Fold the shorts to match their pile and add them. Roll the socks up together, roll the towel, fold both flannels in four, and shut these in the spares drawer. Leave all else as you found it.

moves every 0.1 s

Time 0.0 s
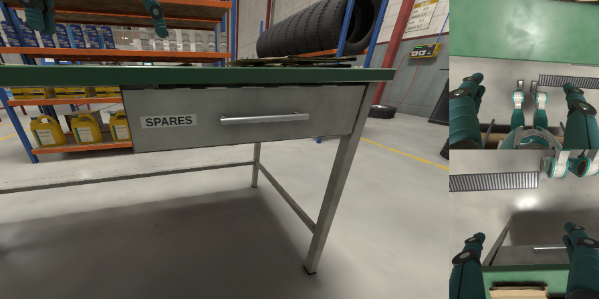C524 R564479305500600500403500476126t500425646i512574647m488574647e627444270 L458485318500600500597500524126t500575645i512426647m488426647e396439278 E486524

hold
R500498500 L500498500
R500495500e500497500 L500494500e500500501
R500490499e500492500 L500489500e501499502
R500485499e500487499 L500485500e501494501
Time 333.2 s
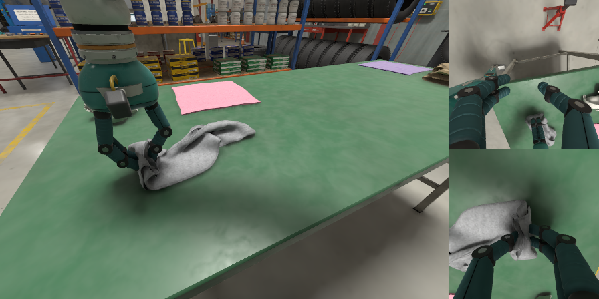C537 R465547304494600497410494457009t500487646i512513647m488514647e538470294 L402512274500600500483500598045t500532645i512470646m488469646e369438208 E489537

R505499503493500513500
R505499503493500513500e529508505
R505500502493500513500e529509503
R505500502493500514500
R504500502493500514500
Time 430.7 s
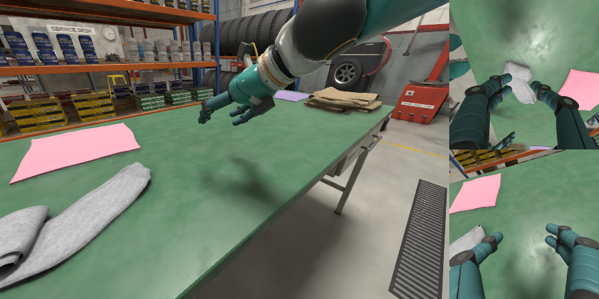C528 R498531338448564556580516558070t500456645i512543647m488543647e596466319 L409516273518597517432500573022t500513649i512473652m488473652e393446190 E457529

Lt500450483i500517504m500517503
Li500512501m500512501
Lt500482489
Lt500483489i500511498m500511499
Lt500484489i500512499m500510499
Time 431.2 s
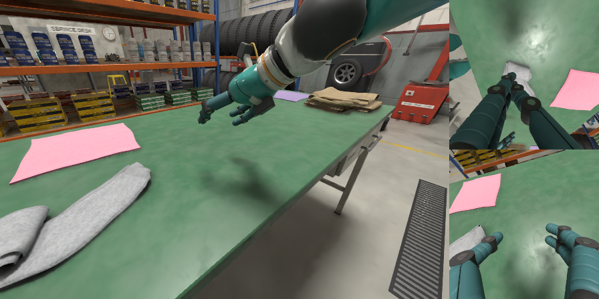C528 R498531338448564556580516558070t500456645i512543647m488543647e596466319 L409516273518597517432500573000t500480644i512478657m488478658e393446190 E457529

R500499499499500501500 L502500500502502501500t500485489m500511499
R500497498497499502500 L504500501505505503500t500486490i500511499m500513498
R499496497497499502500 L505500501506506504500t500485489i500512498m500511499
R499496497497499502500 L505501501507507505500t500484487i500510499m500511499
R499497496496499502500 L505501501508508505500i500511498
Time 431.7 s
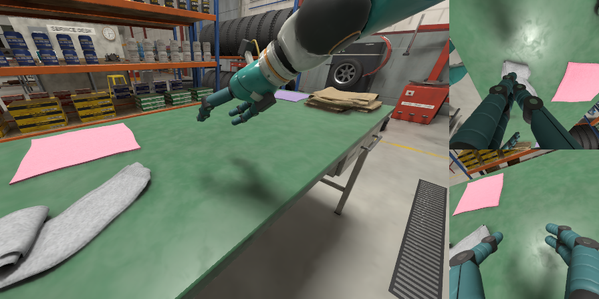C528 R498530337445565552579520558070t500456645i512543647m488543647e598464318 L410516273514596524439490579000t500482645i512479658m488479658e392446187 E457529

R499496496495499503500 L505501501508508505500t500483486i500508499
R499496496495499503500 L506501501508508506500i500509499
R499496497496499503500 L507501501508508506500t500483485i500507499
R499495497495499503500 L506501501508509506500t500484486i500509499m500510499
R499495496495498503500 L505501501509509506500t500480483i500510499
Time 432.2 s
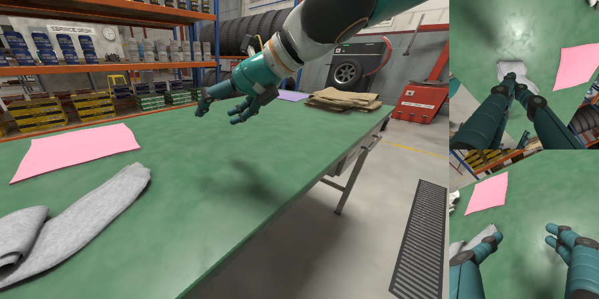C528 R497527335440566545577530557070t500456645i512543647m488543647e600460316 L413517274509593537455471584000t500482644i512478658m488479658e391446182 E457529

R499496496495498503500 L505501501509509506500t500480483m500509499
R499496496495499503500 L506502501509509506500t500479482
R499496496495499503500 L506502501509510506500t500482483
R499497496495498503500 L505502501510510506500m500508499
R499497496494498503500 L505502501510510507500i500509499
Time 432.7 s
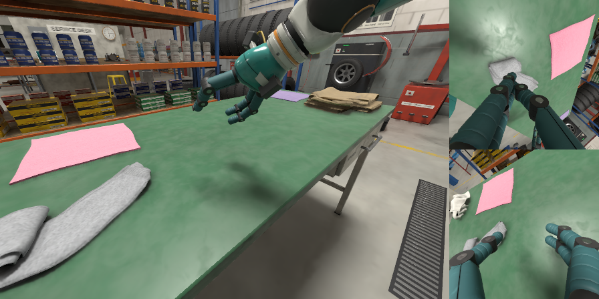C528 R496525332435566537573540556070t500456645i512543647m488543647e602457314 L416517275506586551475452584000t500482643i512479658m488479658e390447177 E457529

R499497496494499504500 L506502502510510507500t500481482i500508499
R499497496495499504500 L505502502510510507500t500482483e499503492
R499498496494498503500 L505502501510511507500m500507499
R499499496494498503500 L505501501511511507500t500481482i500507499
R499500496494499504500 L504503501511511507500t500482482
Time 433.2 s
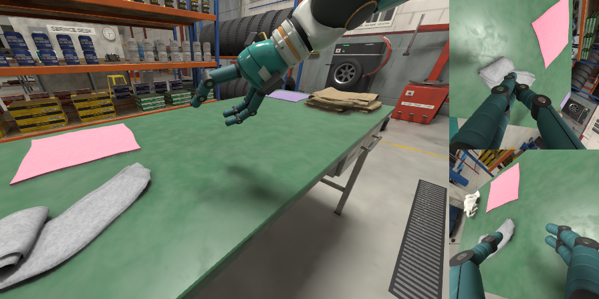C528 R495524330430565528568551553070t500456645i512543647m488543647e604455312 L419519276507575566499434575000t500483643i512479658m488480657e389451172 E457529

R499499496493502502500 L503502501510509504500
R498499496491505499500 L503502501508507501500t500481481
R498499496488508496500 L503503501508506499500
R498500496487510495500 L502503502508506498500
R497500495488510495500 L502503502507505497500t500481483
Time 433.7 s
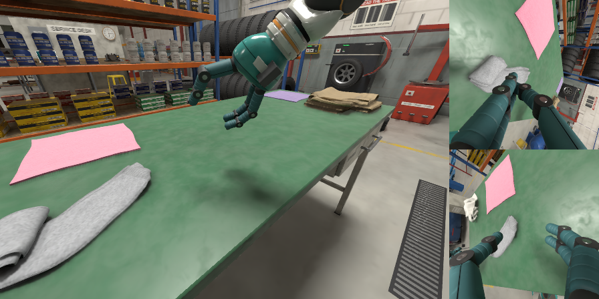C528 R495524328434572522574558534070t500456645i512543647m488543647e602455313 L421520277515563576511422562000t500484642i512481657m488481657e388457167 E457529

R498499496487510495500 L502503502507505497500
R498499496487510495500 L502503502507505497500
R498499496488510495500 L503503501507505497500
R498500496488510495500 L503503501507505497500
R497500496487510495500 L502503502507505497500
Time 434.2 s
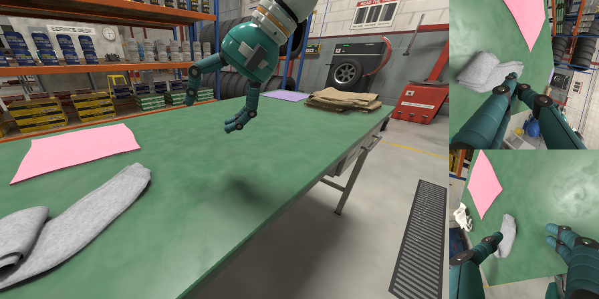C528 R494524325445582516583555505070t500456645i512543647m488543647e598457317 L423521278526552582511414550000t500484642i512481657m488481657e388461165 E457529

R498499497487510495500 L502503502507505497500t500482483
R498499497488510495500 L502504502507505498500
R498499497488510495500 L502504501507505498500t500483484
R498500496488509495500 L502503501507505497500t500482484
R498500497488509495500 L502503501507505497500t500479481
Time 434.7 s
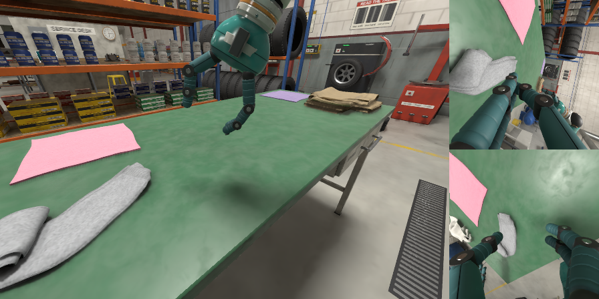C528 R493524323454589505586545476070t500456645i512543647m488543647e592459320 L424522279537539585511408537000t500485642i512481657m488481657e387464166 E457529

R498500498488510495500 L502504501506505497500t500481483
R498500498489509496500 L502504502506504497500e499511503
R498500497489509496500 L501503502506504498500t500481483e499512502
R499500497489509495500 L501504501506504498500t500478480
R498499498490508496500 L501502501507505498500t500481483
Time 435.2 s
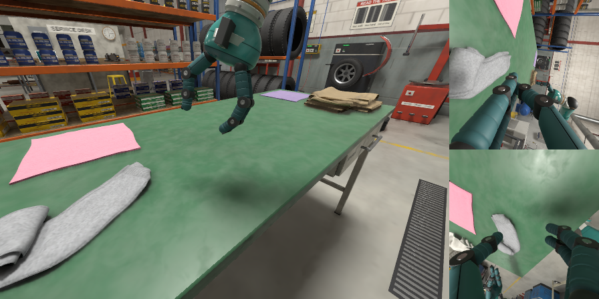C528 R492523321462592492583530453070t500456645i512543647m488543647e588460323 L425524280545527585509404525000t500484642i512481657m488481657e387469168 E457529

R499500498490508496500 L501503501506504498500t500482484
R499500498490508496500 L501504501505504498500
R498500498490508496500 L501504501505504497500t500481483
R499501498491508496500 L500503501505504498500
R499501498491507497500 L500503500505503498500
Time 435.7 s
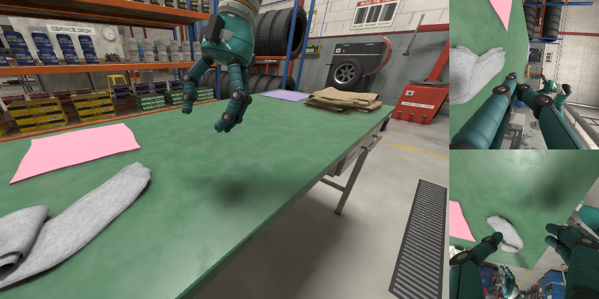C528 R491523320466592480575514436070t500456645i512543647m488543647e584462324 L426525281553516583507401514000t500484642i512481657m488481657e387473171 E457529

R499500498492507497500 L501503500505503498500t500480482
R499500499492507497500 L500503500505503498500t500481483
R499500499492506497500 L500502501505503498500
R500500499495504498500 L501502500503502499500t500480482
R500500500498501499500 L500501500501501500500t500481483
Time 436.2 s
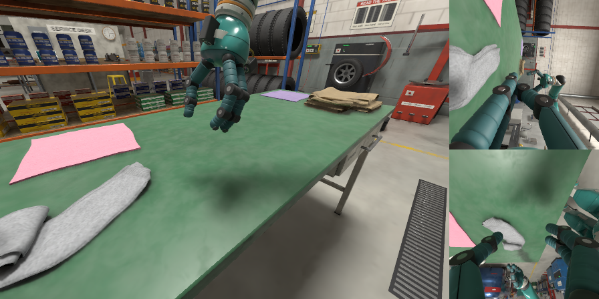C528 R491523319468590471568501427070t500456645i512543647m488543647e583464325 L426526281558507581504400506000t500484642i512481657m488481657e387478173 E457529

R500500500
R500500500500500500500 Lt500480482
Lt500481483
E511500
Lt500480482 E537500
Lt500481483 E570500
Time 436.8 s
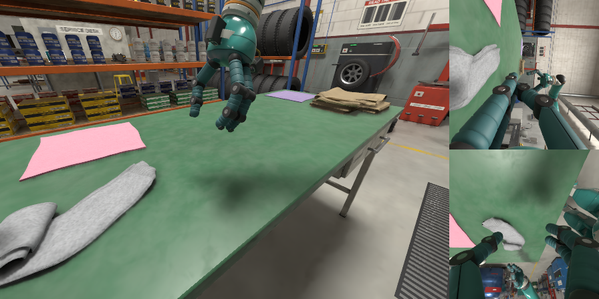C528 R496523319466590472564500423070t500456645i512543647m488543647e588464321 L429526284562507578505400505000t500484642i512481657m488481657e385478179 E460529

E601500
Lt500480482 E621500
Lt500481483 E626500
E615500
Lt500480483 E590500
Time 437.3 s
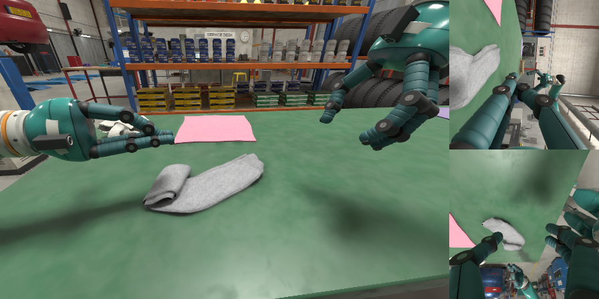C528 R552523303457590496509500400070t500456645i512543647m488543647e628464252 L477526313596507528507400502000t500484642i512481657m488481657e381478252 E495529

Lt500481483 E555500
hold
hold
hold
hold
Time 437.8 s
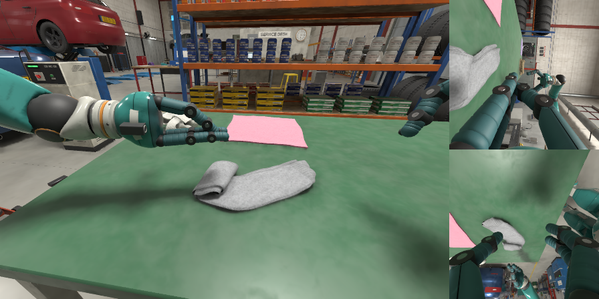C528 R566523292457590505489500401070t500456645i512543647m488543647e631464227 L495526316599507510507400500000t500484642i512481657m488481657e389478274 E506529

hold
hold
L500504500
L499507500500501501500
L499509499
L500510500500501501500
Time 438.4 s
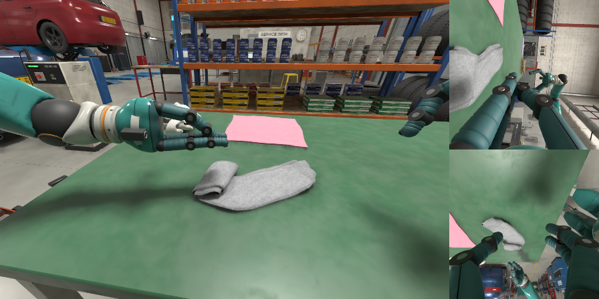C528 R566523292457590505489500401070t500456645i512543647m488543647e631464227 L494530315599508509508400500000t500484642i512481657m488481657e389479275 E506529

L500512500
L500511500500501501500
L499512499500502501500
L499512499
L500512499499501501500
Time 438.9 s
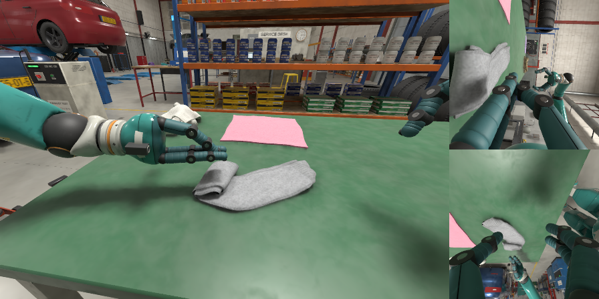C528 R566523292457590505489500401070t500456645i512543647m488543647e631464227 L494536315599510506510400500000t500484642i512481657m488481657e392482276 E506529

L500512500500501501500
L501512500500501501500
L500512500
L501511500
L502511500
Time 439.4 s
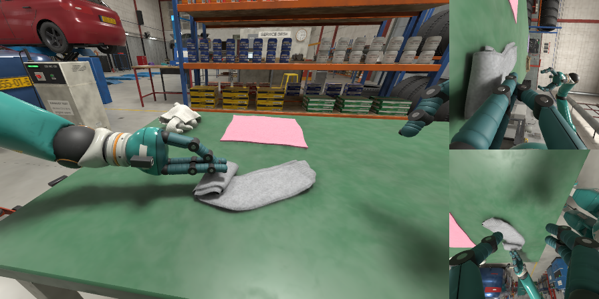C528 R566523292457590505489500401070t500456645i512543647m488543647e631464227 L495543315599511505511401501000t500484642i512481657m488481657e394486277 E506529

L502509500
L501507500t500481483
L501505500
Lt500480484i500506499
Lt500479485m500506499
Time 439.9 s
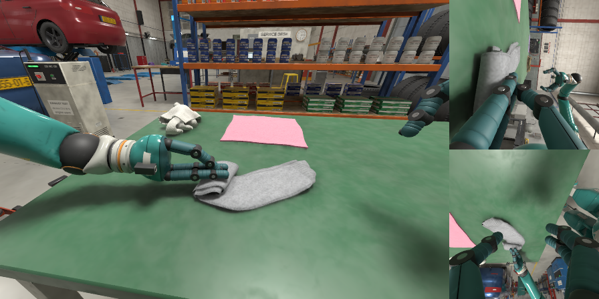C528 R566523292457590505489500401070t500456645i512543647m488543647e631464227 L495545315599511505511401500000t500484642i512481657m488481657e396488277 E506529

Lt500478485i500507499m500507499
L501500500t500478485i500508499
L503500500t500479486m500508499
L505499500t500479485i500510498m500509499
L506499500t500480486m500510499
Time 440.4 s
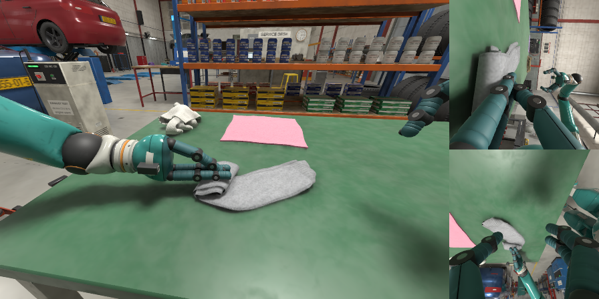C528 R566523292457590505489500401070t500456645i512543647m488543647e631464227 L497545315599511505511401500000t500480643i512479658m488478658e396488277 E506529

L507500500i500511498
L508500500t500484488i500508499m500512498
L508500501t500483488i500506500
L508500501t500484489m500513498
L508500501t500483489i500510498
